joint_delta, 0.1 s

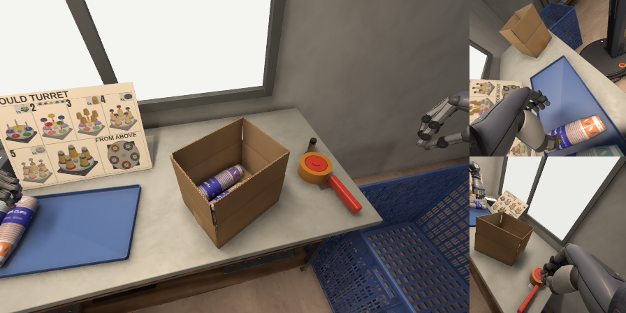R joints 32 52 14 105 94 -98 -11, 467 -344 1108, 5 33 -94, 74 62 26, 0, tips 15 41 124, 21 51 126, 4 49 125, -12 51 122, -28 53 109. L joints 93 91 -100 72 120 -84 -93, 378 603 933, -5 15 -99, -33 93 16, 62, tips 15 -8 124, 21 -85 126, 4 -85 125, -13 -86 122, -28 -87 109. Torso joints 678. Base. Head 4 46. Camera 130 5 1391, 70 4 -72, 6 -100 0

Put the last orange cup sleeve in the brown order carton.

R500500500500500500500501t500502499i499498499m500500500r500500500l500501500 L456467477414525497366500i500500500m500500500r500500500l500500500 B500500500
